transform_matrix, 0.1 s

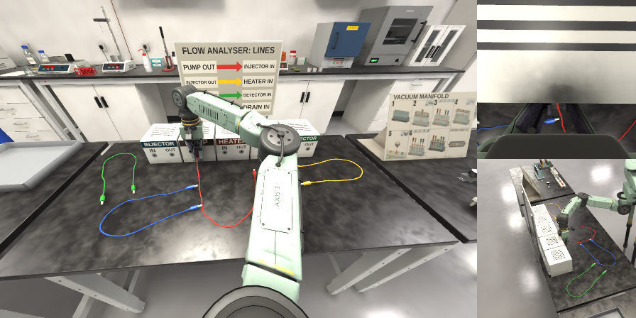R 728 324 851, -2 0 -100, 31 -95 0, 12. Base. Head 14 39. Camera 239 20 1272, 75 18 -63, 24 -97 0
matrix: 0.951 0.309 -0.015 0.728 0.309 -0.951 -0.005 0.324 -0.016 0.000 -1.000 0.851; gripper: 0.012
base: 0.000 0.000 0.000
head: 0.240 0.681

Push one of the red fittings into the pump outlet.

matrix: 0.953 0.303 -0.003 0.728 0.303 -0.953 0.000 0.322 -0.003 -0.001 -1.000 0.850; gripper: 0.000
